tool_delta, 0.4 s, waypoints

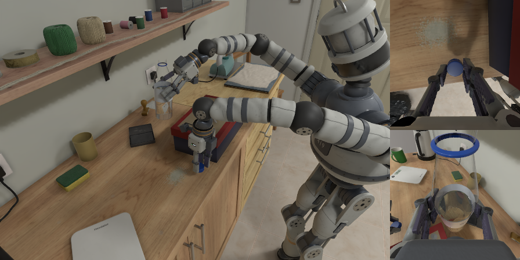R -141 395 836, -75 48 -46, -56 -8 82, 63. L -12 591 646, -9 99 7, 61 0 80, 32. Camera 652, -3 57 82, 100 5 0

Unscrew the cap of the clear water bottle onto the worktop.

R430587496491497511493 L500499536501501499469
